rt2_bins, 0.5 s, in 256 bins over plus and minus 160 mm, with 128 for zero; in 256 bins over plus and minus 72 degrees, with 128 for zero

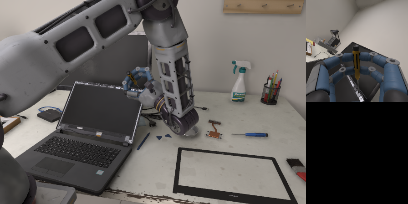R 788 -147 255, 48 80 36, 53 -60 61, 9, tips 18 -13 128, 18 12 129, -18 12 129, -18 -12 129. Base. Camera 45 -363 499, 90 16 -41, 18 -98 1

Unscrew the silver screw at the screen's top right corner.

0 137 127 117 129 129 128 255 128 128 128 128 128 128 128 128 128 128 128 128 128 128 128
